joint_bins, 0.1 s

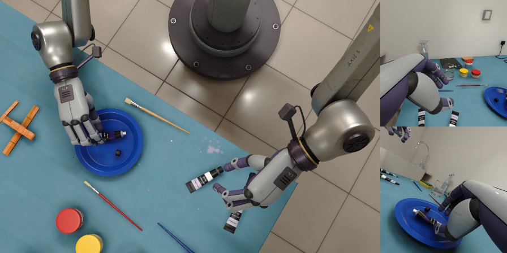R joints -6 79 63 -76 -37 42, 751 81 785, 26 55 -79, 56 58 59, 29, tips 17 28 137, 25 74 139, 6 73 138, -14 70 133. L joints 27 33 99 -83 -29 81, 656 390 935, 33 -55 -77, -94 -24 -23, 32, tips 16 -27 137, 25 -76 138, 6 -76 138, -11 -31 88. Camera 716 344 1683, -13 -10 -99, -61 79 0

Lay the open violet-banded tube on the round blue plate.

128 124 135 131 127 124 70 128 128 128 128 128 128 128 128 128 128 128 128 128 128 128 128 128 128 77 128 128 128 128 128 128 128 128 128 128 128 128
